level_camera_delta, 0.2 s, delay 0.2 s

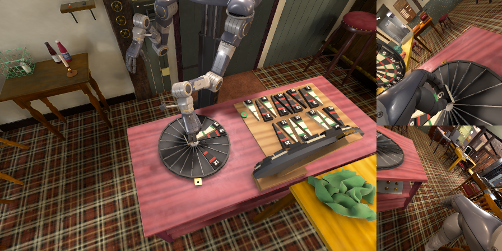R -312 703 942, 0 100 0, -50 0 -86, 96, tips 15 -12 123, 21 106 124, 4 106 125, -13 107 122, -28 104 102. L -14 781 486, 0 100 0, -38 0 93, 26, tips 16 -26 124, 23 -67 125, 6 -67 125, -10 -43 56, -22 -42 51. Base. Camera 887, -2 82 58, 100 3 0

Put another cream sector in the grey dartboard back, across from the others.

R500500500 L384504496499522501485t502477493i499512496m499511496r500501500l501500501 B500500500
